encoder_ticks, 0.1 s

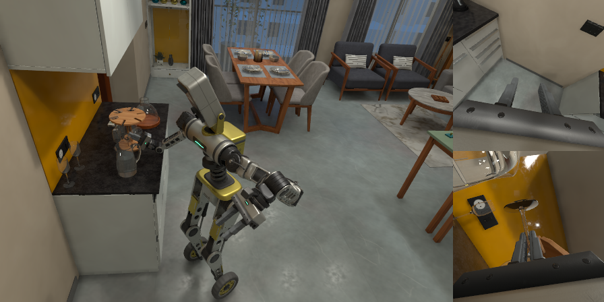R joints -49 34 26 86 52 64 96, 233 -606 185, 76 -40 51, -49 16 86, 7. L joints 34 97 8 78 -70 87 -21, 396 551 527, 74 -20 -64, -25 -97 0, 42. Torso joints 466. Base. Camera 794 985 1211, -54 -62 -57, -79 61 9
1485,2435,2348,3030,2635,2778,3142,7,2438,3157,2143,2932,1247,3042,1804,42,466,0,0,2048

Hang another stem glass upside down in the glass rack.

1486,2431,2351,3057,2678,2761,3205,0,2439,3156,2142,2931,1247,3042,1804,42,466,0,0,2048
